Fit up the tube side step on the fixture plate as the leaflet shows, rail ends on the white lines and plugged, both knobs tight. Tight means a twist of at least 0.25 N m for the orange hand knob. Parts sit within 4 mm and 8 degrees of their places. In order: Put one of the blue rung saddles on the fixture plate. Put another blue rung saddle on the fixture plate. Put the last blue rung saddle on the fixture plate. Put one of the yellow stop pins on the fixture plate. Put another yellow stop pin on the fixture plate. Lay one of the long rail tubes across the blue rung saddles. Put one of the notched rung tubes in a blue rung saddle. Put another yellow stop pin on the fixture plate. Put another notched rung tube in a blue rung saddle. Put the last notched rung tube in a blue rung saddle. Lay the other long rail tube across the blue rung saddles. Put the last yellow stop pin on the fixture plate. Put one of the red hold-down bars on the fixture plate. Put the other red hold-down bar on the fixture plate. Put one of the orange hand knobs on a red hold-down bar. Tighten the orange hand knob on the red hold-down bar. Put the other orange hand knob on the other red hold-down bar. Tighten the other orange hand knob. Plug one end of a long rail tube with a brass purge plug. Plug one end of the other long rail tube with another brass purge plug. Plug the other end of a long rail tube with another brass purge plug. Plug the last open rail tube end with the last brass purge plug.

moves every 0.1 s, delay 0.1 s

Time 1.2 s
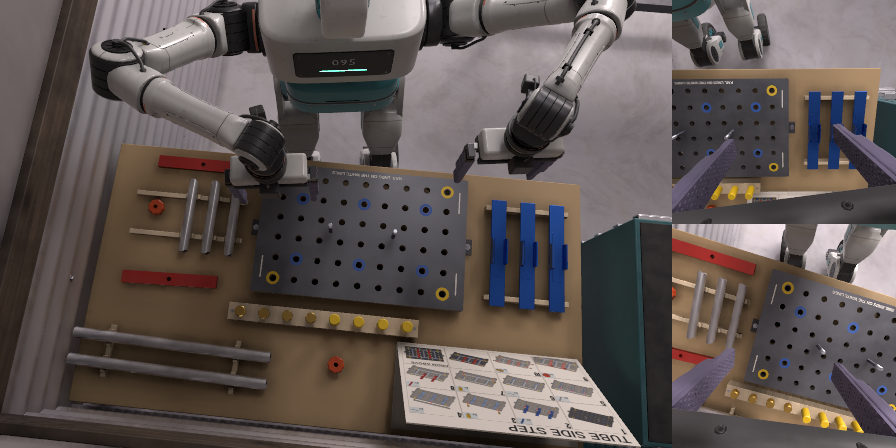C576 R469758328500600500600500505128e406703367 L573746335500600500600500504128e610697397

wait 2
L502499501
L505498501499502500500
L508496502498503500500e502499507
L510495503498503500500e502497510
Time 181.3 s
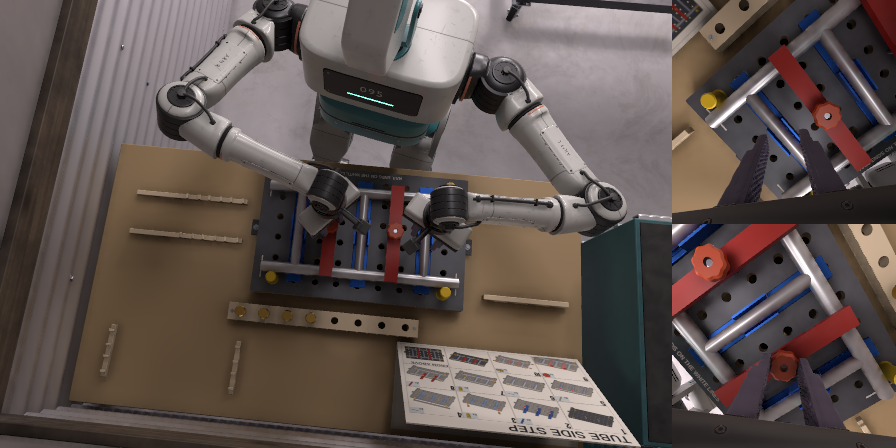C576 R494799323500600500419500441035e427723358 L547793314500600500420500559041e619744318

R499500500500556500500
R499500500500557500500e506486503
R500500500500557500500
R500500500500556500500
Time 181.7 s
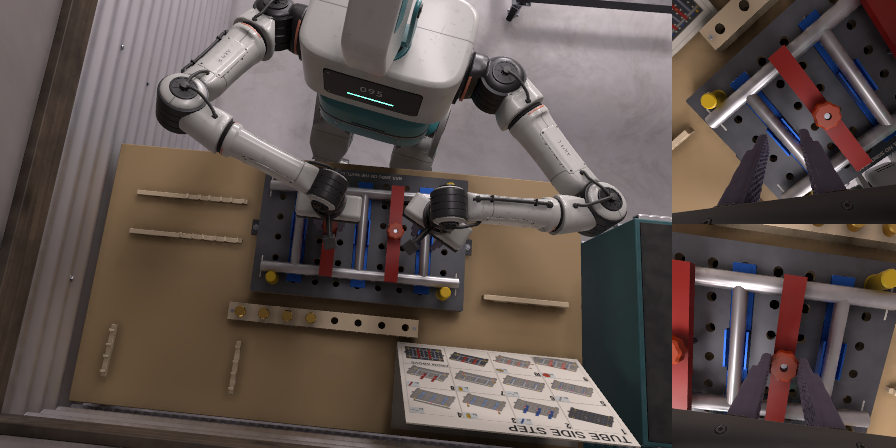C576 R494799323500600500405500532035e429717359 L546793314500600500420500559041e619744318

R500500500500556500500
R500500500500557500500
R500500500500557500500e509484505
R500500500500552500500
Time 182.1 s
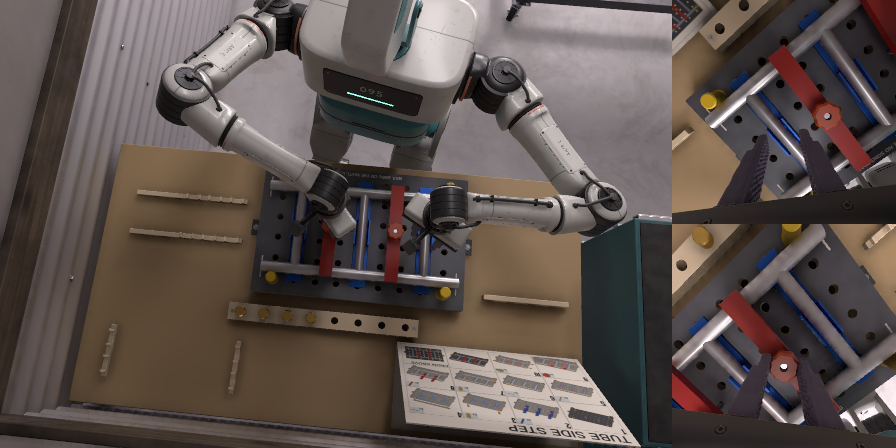C576 R494799323500600500461500592035e432711361 L546793314500600500420500559041e619744318

R500500500500533500500
R500500500500512500500
hold
hold
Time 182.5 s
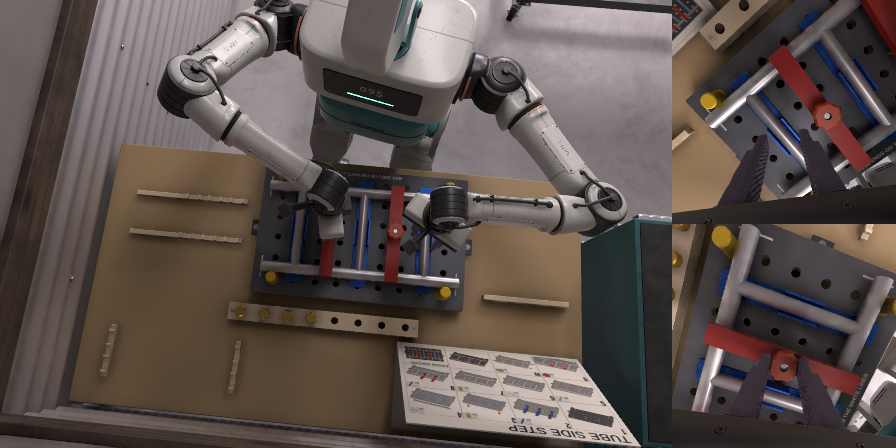C576 R494799323500600500489500599035e433709362 L546793314500600500420500559041e619744318

R500500500500500500512
hold
hold
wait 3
R500500500500487500500
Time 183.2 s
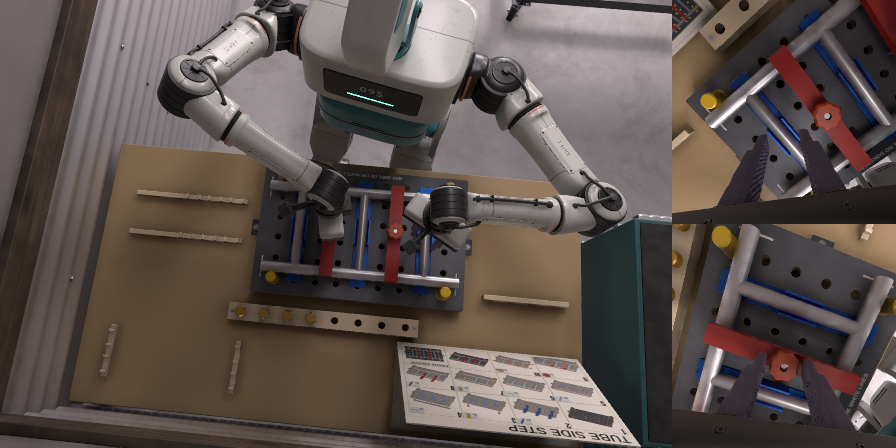C576 R494799323500600500489500599047e433709362 L546793314500600500420500559041e619744318

R500500500500465500500
R500500500500449500500
R500500500500444500500
R500500500500444500500
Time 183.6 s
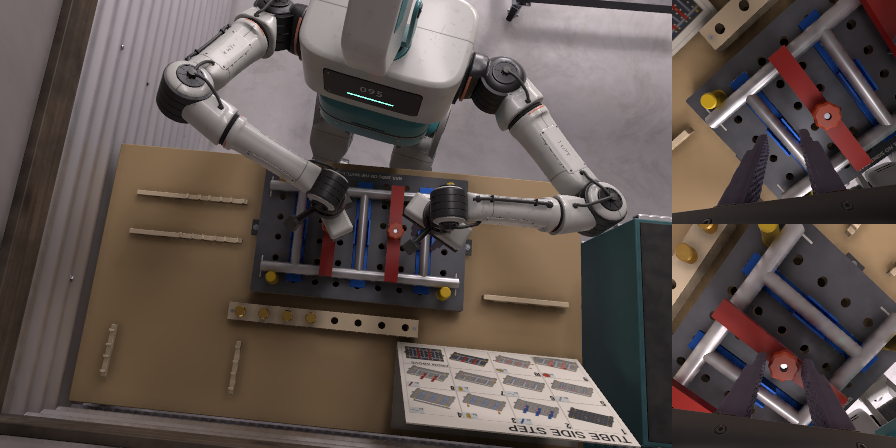C576 R494799323500600500447500585047e431712361 L546793314500600500420500559041e619744318

R500500500500444500500
R500500500500444500500e496511497
R500500500500444500500
R500500500500443500500
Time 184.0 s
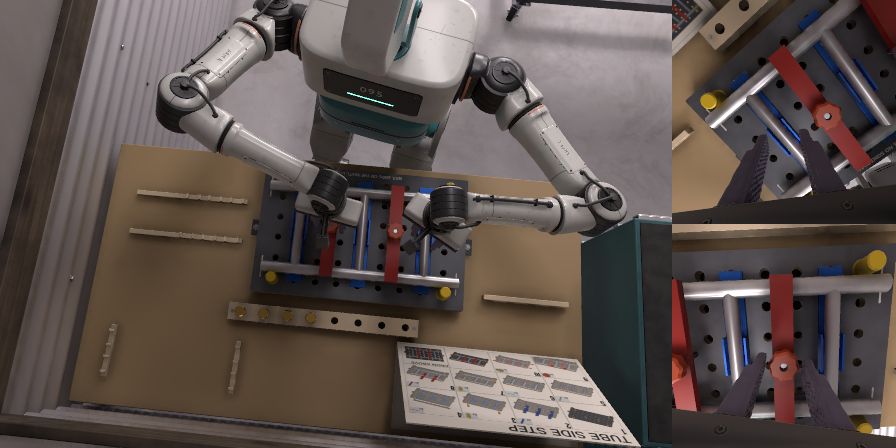C576 R494799323500600500400500507047e428719359 L546793314500600500420500559041e619744318

R500500500500443500500
R500500500500444500500
R500501500500444500500e499508497
R500501500501444500500
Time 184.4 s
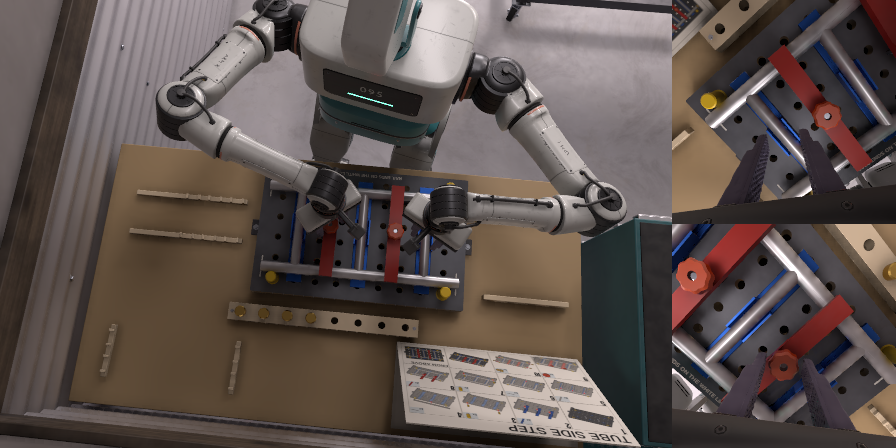C576 R494799323500600500429500430047e427724358 L546793314500600500420500559041e619744318

R500500500500444500500
R500500500500443500500
R500500500500443500500
R500500500500444500500
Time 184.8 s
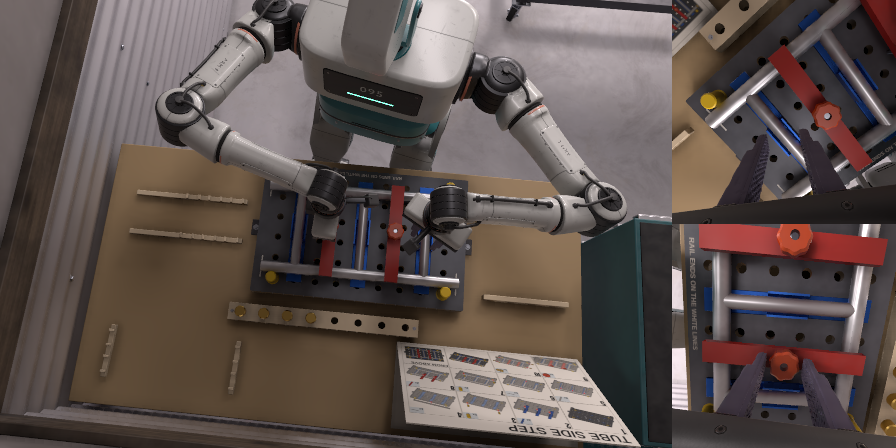C576 R494799323500600500506500400047e426729356 L546793314500600500420500559041e619744318

R500500500500444500500e499506499
R500500500500444500500
R500500500500444500500
R500500500500443500500
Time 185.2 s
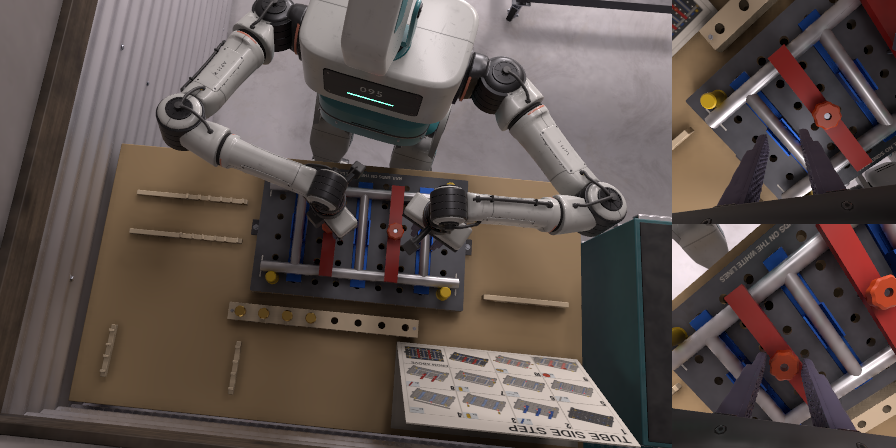C576 R494799323500600500578500438047e425732356 L546793314500600500420500559041e619744318

R500500500500443501500
R500500500500444501500e500504499
R500500500500444500500
R500500500500444500500
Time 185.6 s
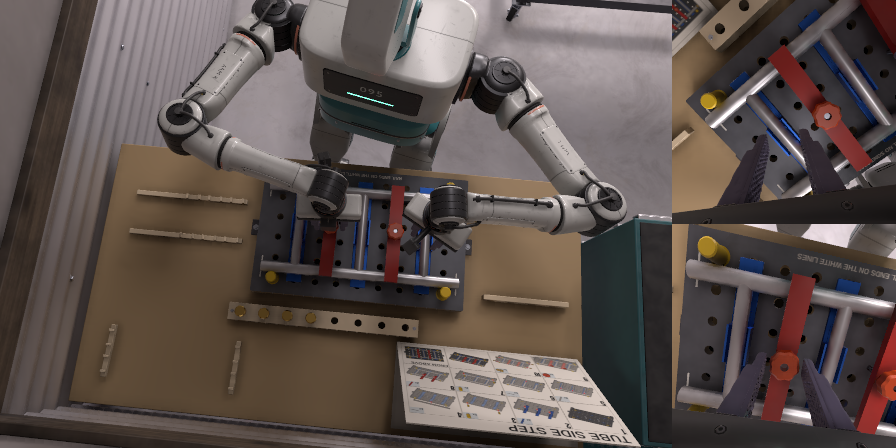C576 R494799323500600500598500518047e425735355 L546793314500600500420500559041e619744318

R500500500500444500500
R500500500500456500460
R500500500500478500460
R500500500500494500460
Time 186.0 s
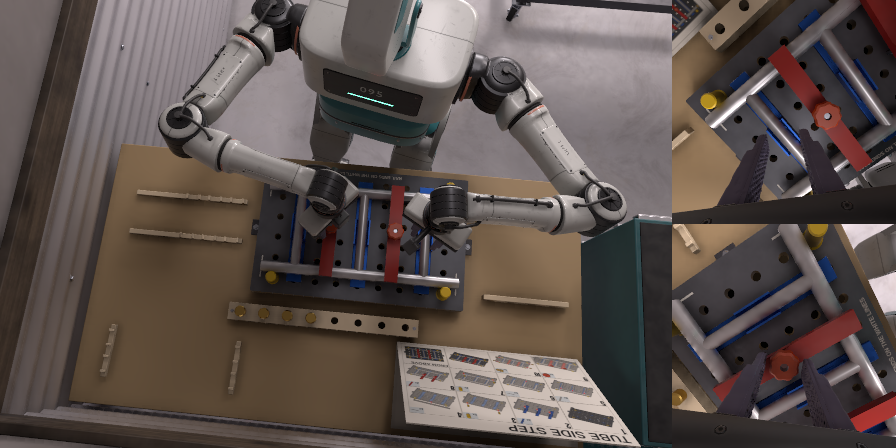C576 R494799323500600500564500577046e425738355 L546793314500600500420500559041e619744318

R500500500500500501464
hold
hold
R500500500500513500500
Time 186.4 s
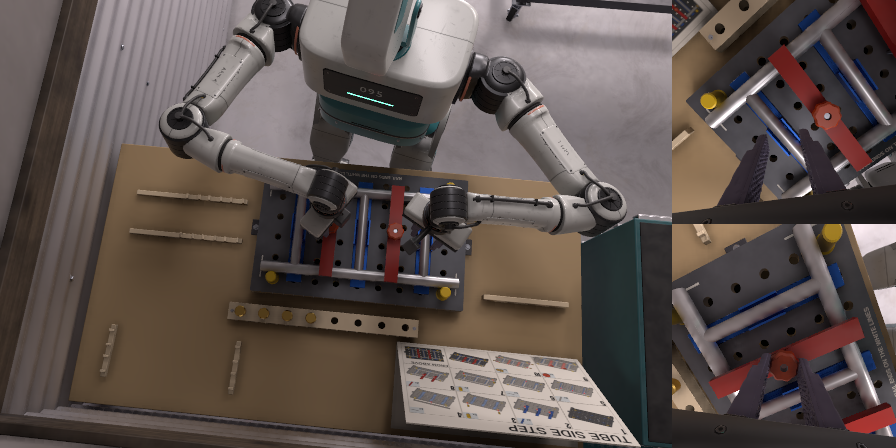C576 R494799324500600500562500578035e425738355 L546793314500600500420500559041e619744318

R500500500500535500500e500494501
R500500500500551500500
R500500500500556500500
R500500499500556500500
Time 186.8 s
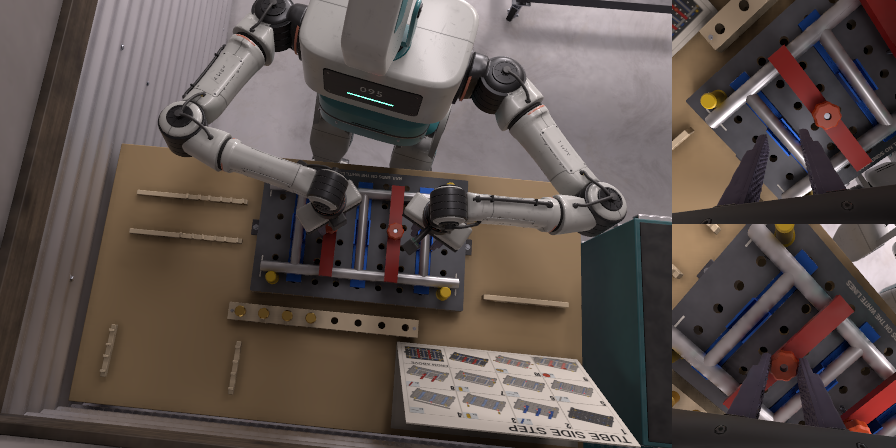C576 R494799324500600500594500534035e425735355 L546793314500600500420500559041e619744318

R500500499500556500500e500491502
R499500499500557500500
R499500500500557500500
R499500500500557500500
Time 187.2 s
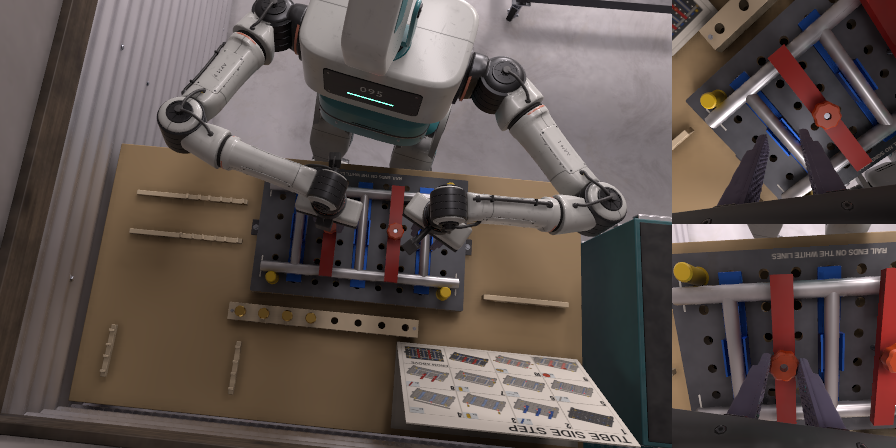C576 R494799324500600500588500452035e426732356 L547793314500600500420500559041e619744318

R499500500500556500500
R499500500500556500500e502490502
R499500500500557500500
R499500500500557500500
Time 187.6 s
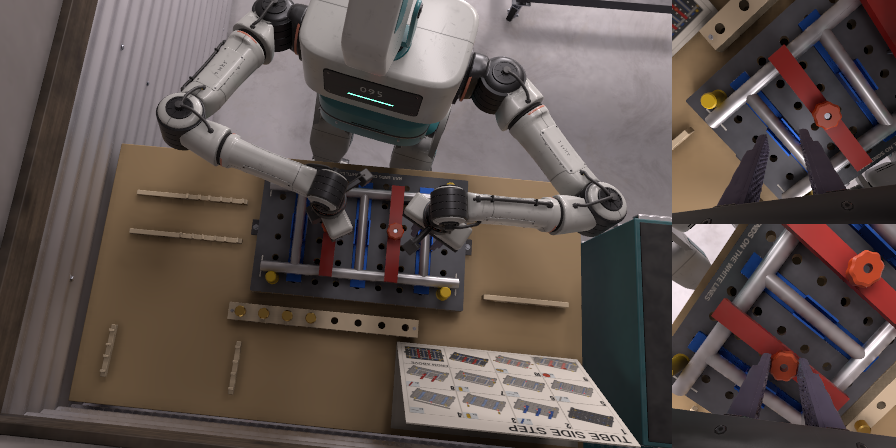C576 R494799324500600500522500403035e426729357 L547793314500600500420500559041e619744318

R499500500500556501500
R499500500500556501500
R499500500500557500500e502488503
R499500500500557500500
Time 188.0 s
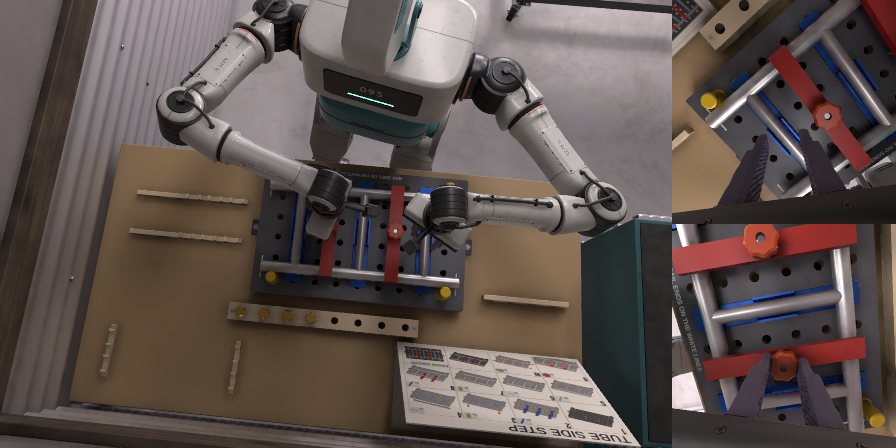C576 R494799323500600500442500419035e427725357 L546793314500600500420500559041e619744318

R499500500500556500500
R499500500500556500500
R499500500500557500500e505486503
R500500500500557500500
